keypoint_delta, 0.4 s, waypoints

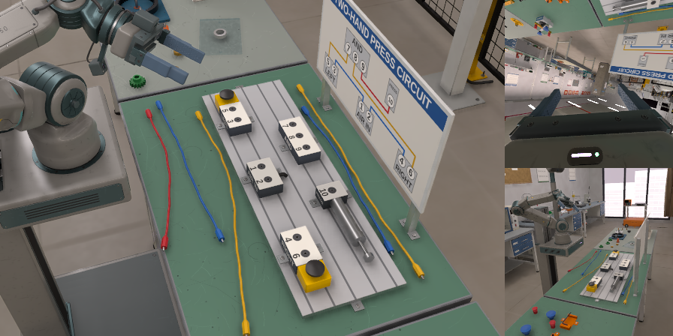R -107 600 828, 89 37 -28, 15 33 93, 110. Camera 1928, 0 72 70, 100 0 0

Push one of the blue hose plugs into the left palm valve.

R552519581387525436489518397
